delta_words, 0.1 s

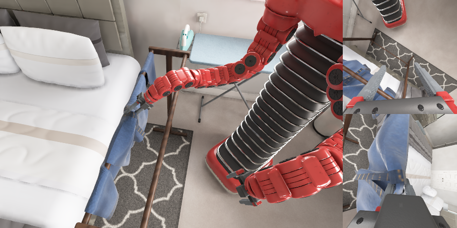R -211 839 566, -74 64 -21, -67 -73 14, 25. L 230 740 179, -10 98 19, 41 21 -89, 80. Camera 1958, 0 83 56, 100 0 0

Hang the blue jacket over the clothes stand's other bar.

R right 3 up 3 near 1 tipaway 0 close 4 L right 0
